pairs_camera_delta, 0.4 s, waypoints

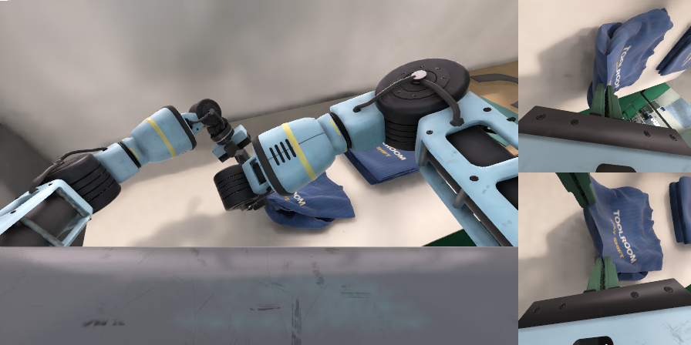R 14 59 581, 28 14 95, 86 -48 -18, 4. L -26 -23 645, 58 64 50, 81 -54 -24, 4. Base. Head 0 52. Camera 1432, 0 -62 -79

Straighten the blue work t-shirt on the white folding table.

R: position x=-40 y=+40 z=+31 rotation rx=+1.3 ry=+2.7 rz=-2.4 grip=+2 | L: position x=-39 y=+40 z=+30 rotation rx=+0.6 ry=+1.3 rz=-1.0 grip=+2 | base forward=+0 left=+0 turn_left=+0.0
